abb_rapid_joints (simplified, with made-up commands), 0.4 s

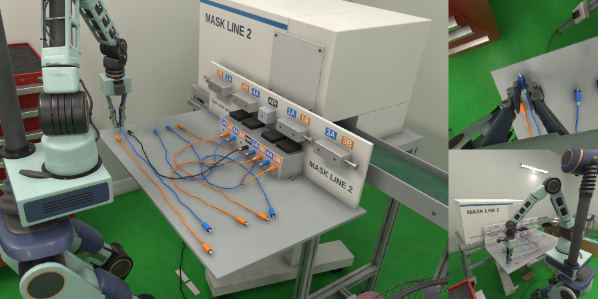R joints -71 26 -20 118 20 34 -51, 275 367 45, 1 9 -100, 100 -3 1, 12. Torso joints 295. Base. Camera -151 -991 696, 48 73 -48, 85 -53 5
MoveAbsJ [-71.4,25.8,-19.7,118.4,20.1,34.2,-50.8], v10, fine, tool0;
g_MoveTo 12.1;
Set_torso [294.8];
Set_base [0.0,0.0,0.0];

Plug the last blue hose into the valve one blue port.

MoveAbsJ [-69.3,23.7,-26.1,113.3,18.9,41.9,-39.7], v200, fine, tool0;
g_MoveTo 0.0;
Set_base [-0.1,0.0,0.0];
